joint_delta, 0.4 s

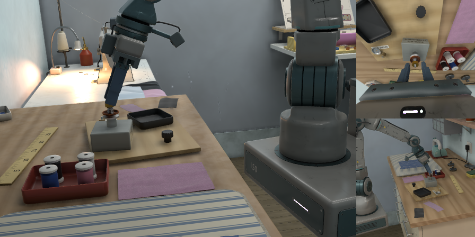R joints 127 0 124 123 -3 35 4, 495 -32 110, 38 -4 -92, 11 99 0, 30. Torso joints 442. Camera 609 788 310, -27 -91 -30, -95 30 -5

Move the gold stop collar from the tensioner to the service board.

R506480491494548495437500
